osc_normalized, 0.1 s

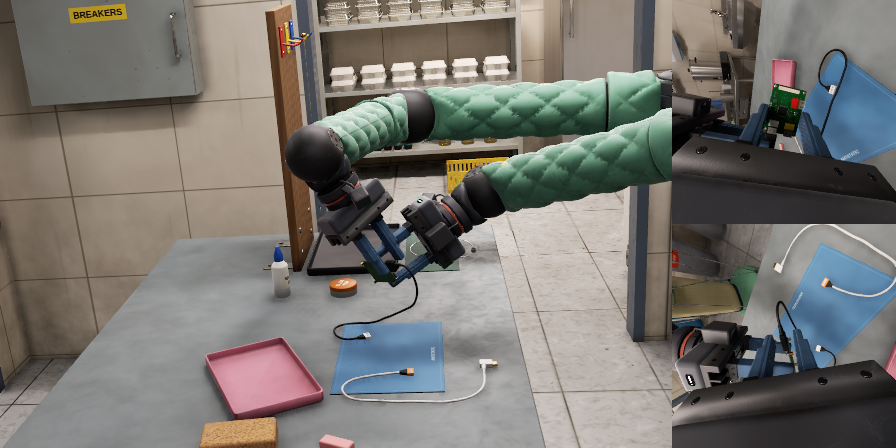R 769 -427 157, -36 33 -87, 91 -11 -41, 26. L 743 -457 130, 77 -43 -48, -36 33 -87, 44. Camera 1669 407 618, -66 -69 -31, -70 71 -8

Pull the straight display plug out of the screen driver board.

[-0.001, 0.006, -0.013, 0.000, 0.000, 0.000, 0.53, 0.000, 0.000, 0.000, 0.000, 0.000, 0.000, 0.45]
